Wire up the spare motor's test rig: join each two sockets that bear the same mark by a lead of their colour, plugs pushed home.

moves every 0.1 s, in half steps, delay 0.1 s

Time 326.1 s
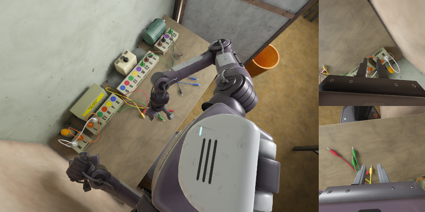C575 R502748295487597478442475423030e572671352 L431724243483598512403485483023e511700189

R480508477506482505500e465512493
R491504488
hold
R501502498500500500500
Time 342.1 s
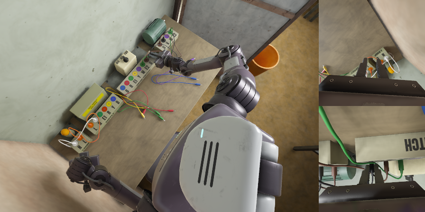C575 R499763404427543553441500419011e588671348 L431724243483598512403485483023e511700189

R501502498
R501498498
hold
hold
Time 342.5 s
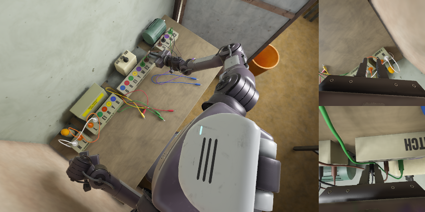C575 R499763404428545552441500419011e589670348 L431724243483598512403485483023e511700189

hold
R501498498500500500513
hold
hold
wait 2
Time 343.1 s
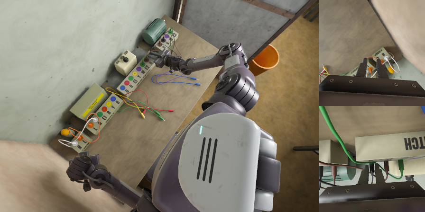C575 R499762404428545552441500419024e589670349 L431724243483598512403485483023e511700189

hold
R506498495
R518488486501500498500
R535474477502500494500
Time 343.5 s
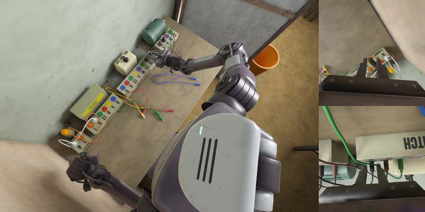C575 R501761403428546553441501419024e591668349 L431724243483598512403485483023e511700189

R553462470502498484500
R565460471505492471500
R568468477504488458500
R563480483504484448500
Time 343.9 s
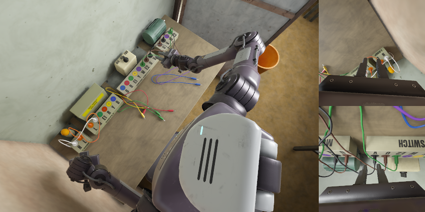C575 R515753397437559551447515417024e601651353 L431724243483598512403485483023e511700189

R556488490502480444500
R553494493500478444500
R552496494497476445500
R554498496496474446500
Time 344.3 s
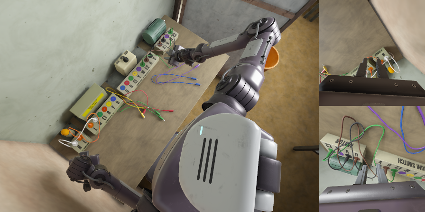C575 R527751396459581543472533410024e604638354 L431724243483598512403485483023e511700189

R555500497492474448500
R558504497489474449500
R558506499489472449500
R560510503492472448506
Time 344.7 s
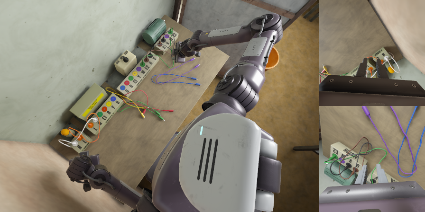C575 R539751395486594531505532405024e603637355 L431724243483598512403485483023e511700189

R563516510494476445500
R562522515497478445500
R558526517496478446500e449548514
R553530513493480450500
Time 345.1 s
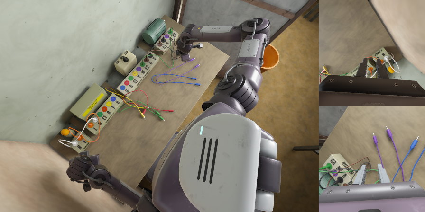C575 R553756399520594528533520408030e595646358 L431724243483598512403485483023e511700189

R544532508490482454500
R534532501488486463500
R521526499491492476500
R512518494495496486500
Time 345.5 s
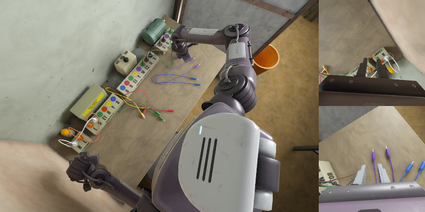C575 R561762400543587524546502411030e584655359 L431724243483598512403485483023e511700189

hold
R501502498500500500500
hold
hold
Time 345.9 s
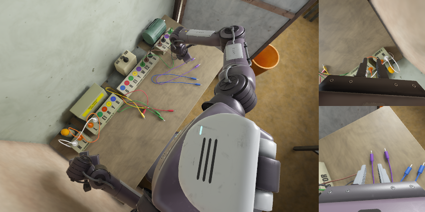C575 R562763400544586524547500412030e583656358 L431724243483598512403485483023e511700189

R506508502
R515516507
R527528511
R533538515500502500500
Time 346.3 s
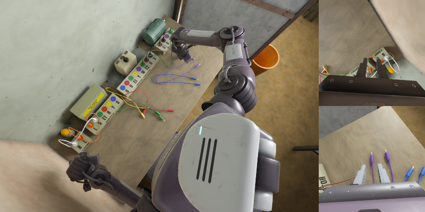C575 R565766402544586524547500412030e583657358 L431724243483598512403485483023e511700189

R533546513
R524546511
R514536505
R506524499
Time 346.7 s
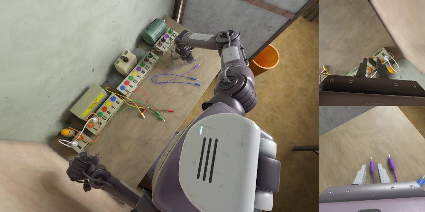C575 R570776405545587523546500411030e580662356 L431724243483598512403485483023e511700189

R501512498
R501504498
hold
R500500497502500501470
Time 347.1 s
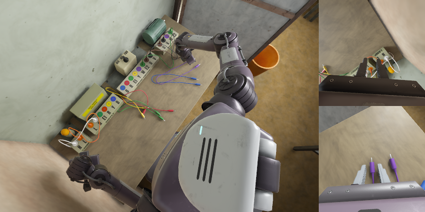C575 R570777405545586523546500411030e579663356 L431724243483598512403485483023e511700189

hold
hold
hold
hold
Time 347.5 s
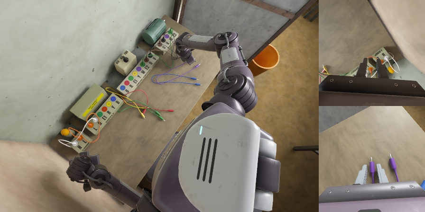C575 R570777404544587523546500411012e580663356 L431724243483598512403485483023e511700189

hold
hold
hold
R501484498
R500464497499500502500
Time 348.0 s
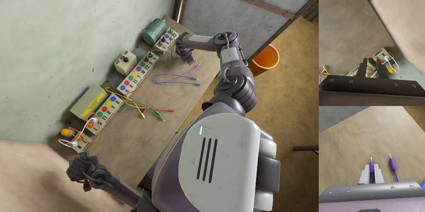C575 R570776404544587523546500411012e581662356 L431724243483598512403485483023e511700189

R496440495497500508500
R493422490496500512500
R488406486497502520500
R480396480500504530500
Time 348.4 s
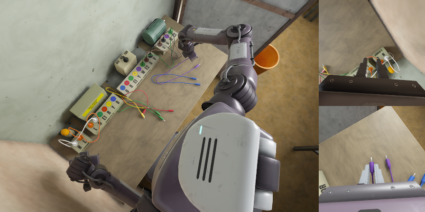C575 R568759403535591522546503411012e593648358 L431724243483598512403485483023e511700189

R475394476500508536500
R471394475500512540500
R468398473500514543500
R466398472500514543500
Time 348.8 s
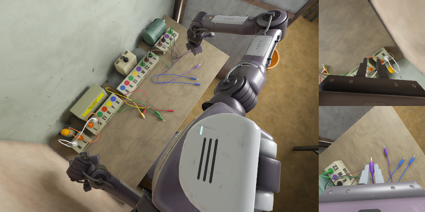C575 R562735398509597521536516408012e608626353 L431724243483598512403485483023e511700189

R466398472497512543500e555412444
R466396472496512542500e551424436
R466394472493510542500
R469392471490508540500
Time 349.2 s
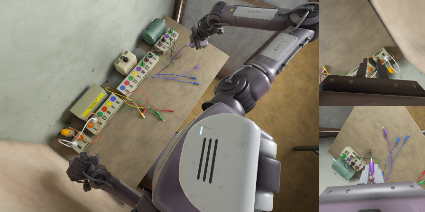C575 R555712392480596518521523405012e620608339 L431724243483598512403485483023e511701189

R470392470488506539500
R470390470488502536500
R475386471485498533500
R476384469484496531500
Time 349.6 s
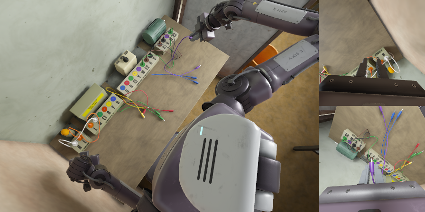C575 R549687385456589510514518403012e627600324 L431724243483598512403485483023e511701189

R479384469484492528500
R481384468483488525500
R483382469485486523500
R485380471485484523500
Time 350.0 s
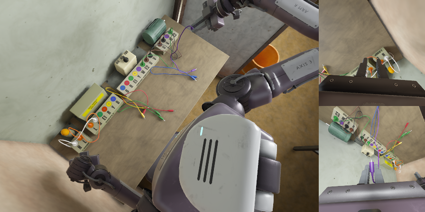C575 R545661378440580496519509402012e630599316 L431724243483598512403485483023e511701189

R487382470484482521500
R490384470487480520500
R491396473488480519500
R491410476491484516500
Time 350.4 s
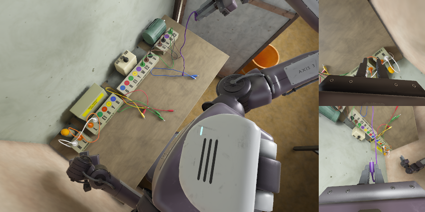C575 R543636372431569479532503405012e629596315 L431724243483598512403485483023e511701189

R492434481493488512500
R497456488496492509500
R499478492
R501494496
